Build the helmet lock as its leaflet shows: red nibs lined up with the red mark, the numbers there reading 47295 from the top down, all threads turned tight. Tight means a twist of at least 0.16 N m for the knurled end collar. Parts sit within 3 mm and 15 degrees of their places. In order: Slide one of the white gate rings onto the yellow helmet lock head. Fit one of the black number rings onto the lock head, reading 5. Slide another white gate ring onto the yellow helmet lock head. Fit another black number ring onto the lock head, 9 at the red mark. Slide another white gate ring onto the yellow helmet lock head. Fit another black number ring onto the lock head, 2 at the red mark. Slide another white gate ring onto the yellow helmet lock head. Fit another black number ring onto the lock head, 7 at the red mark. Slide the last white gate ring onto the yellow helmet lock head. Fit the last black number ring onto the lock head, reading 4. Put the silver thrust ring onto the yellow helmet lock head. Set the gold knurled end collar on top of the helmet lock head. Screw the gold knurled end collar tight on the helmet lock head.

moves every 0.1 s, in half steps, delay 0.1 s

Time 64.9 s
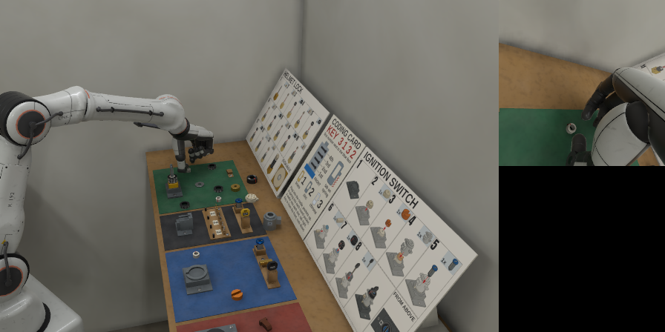C528 R450689601501600503536497593013t524542654i525591656m509562605r486557594l469555584e376597493

R496514501t500502499i500498499m500500499r500500499l501500499
R497512499t500504499i500496499m500500495r500500496l500501497
R499512498t500499500i500499500m500500501r500500501l500500501
R499508498t500498501i500502501
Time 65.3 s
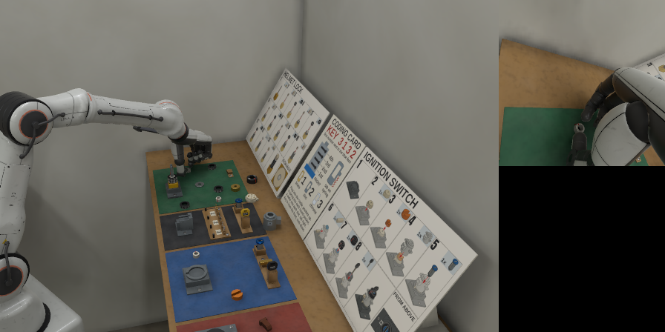C528 R449693602501600503536497593008t524546653i525587655m509562601r486557591l470556582e376597494

hold
hold
Ri499501501
Rt500499501
R499502498
R499504498
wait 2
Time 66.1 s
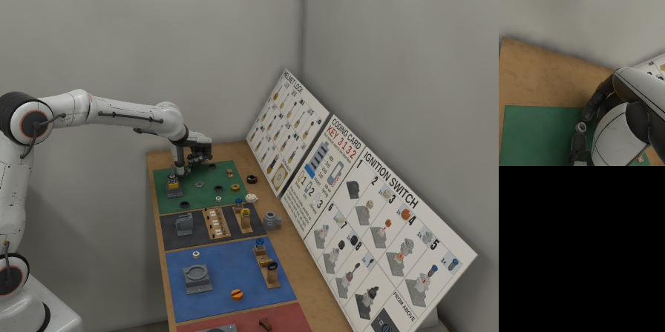C528 R449694602501600503536496593012t524543654i525590656m509562605r486557594l470555585e376597494

R499502498t500505500i500495500
hold
Ri501495500
Rt500502500i500496500
Rt500502500i500496500
Rt500502500i500499500
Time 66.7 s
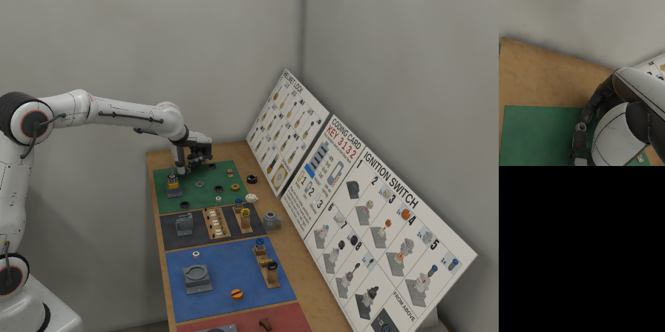C528 R449694602501600503536496593003t524548654i525584656m509562605r486557594l470555585e376597494

Rt500499500m500500499r500500499l500500499
Rt500499499i500499499m500500496r500500496l500501497
Rt500501499i500497499m500500495l501501496
Ri500498500m500500495r500500496l501501496
Rm500500496r500501497l500501497
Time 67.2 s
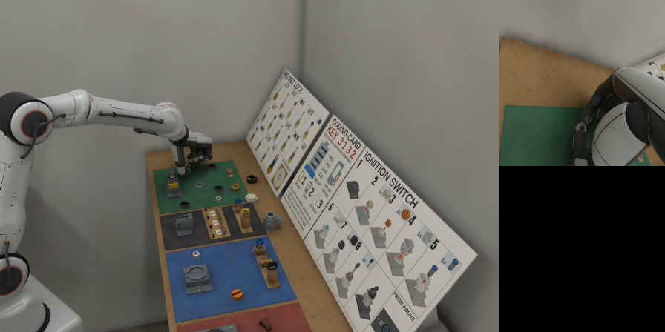C528 R449694602501600503536496593003t524548654i526583656m509562600r486557590l470556581e376597494

R499498498
R499494498r499501498l500500499
R499486498
R499476498500494500500
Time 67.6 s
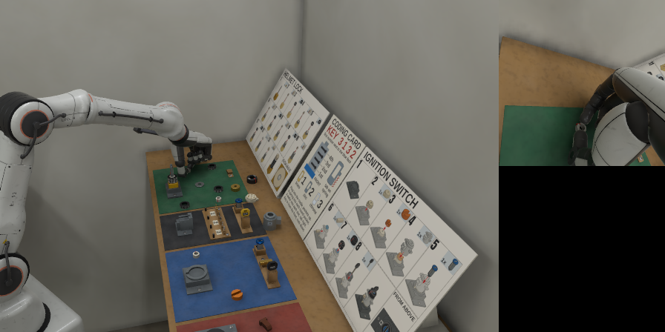C528 R449693602501600503536497593003t524548654i525583656m509562597r486558587l469557579e376597494

R499470496500486500500
R499462490500476500500
R497452484500470500500
R494450475501466502500
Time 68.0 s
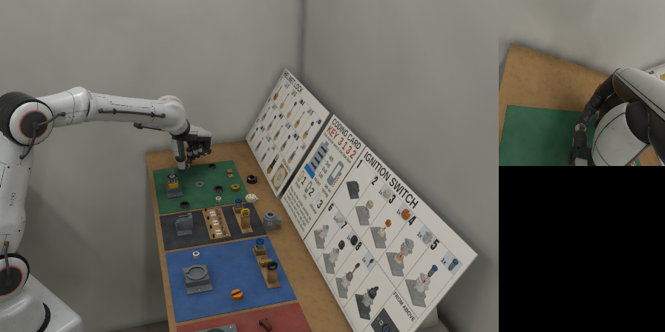C528 R449686601502600503523497597003t524548654i525583656m509562597r486558587l469557578e376597492

R493452466501464502500
R493456460501464502500
R491460459499464503500
R491460459499462503500
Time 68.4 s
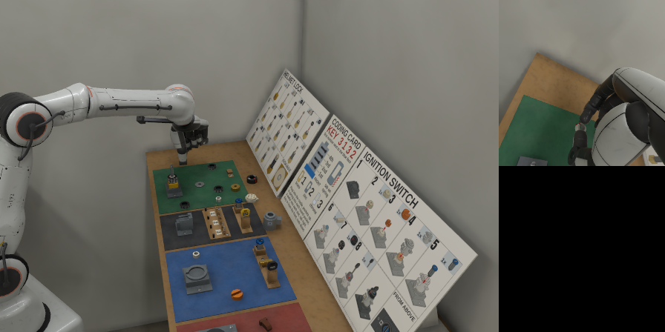C528 R447677594501600504496496600003t524548654i525583656m509562597r486558587l469557578e377596489

R490462457499462503500
R489462455499464503500
R488462458497464503500
R487462456497462503500
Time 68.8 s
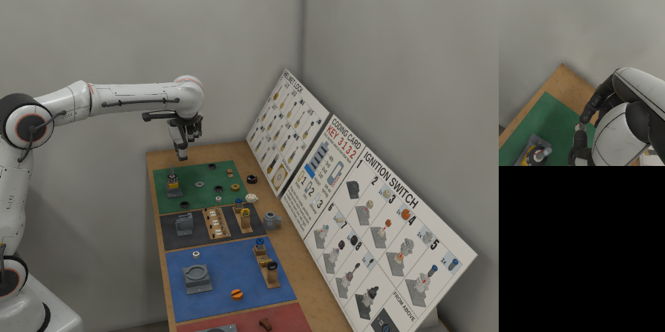C528 R445668585501600505468496595003t524548654i525583656m509562597r486558587l469557578e379596488

R489468455497464503500
R490484457497466503500
R492504463497468503500
R492518477497476503500
